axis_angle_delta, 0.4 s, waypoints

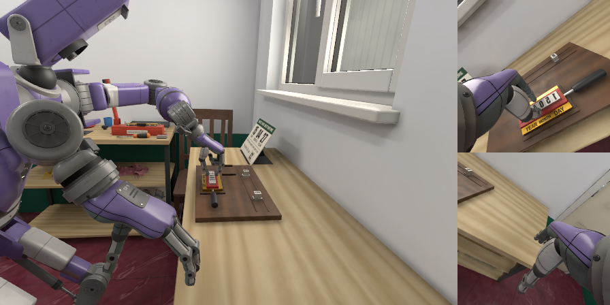R 440 -310 107, 0 0 -100, 100 0 0, 96, tips 15 -12 123, 21 106 124, 4 106 125, -13 107 122. L 528 178 66, -1 0 -100, -100 -6 1, 8, tips 16 -30 124, 16 -62 124, 6 -44 73, -10 -41 65. Camera 527 -614 372, 7 96 -28, 100 -6 4

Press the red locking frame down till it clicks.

right position: -0.1 0.0 0.0
left position: -1.2 0.7 4.3; rotation: -0.01 -1.00 -0.06 0.4; gripper: 3.4; thumb: -0.1 1.7 0.1; index: -0.1 -1.8 0.2; middle: 0.0 0.0 0.0; ring: 0.0 0.0 0.1
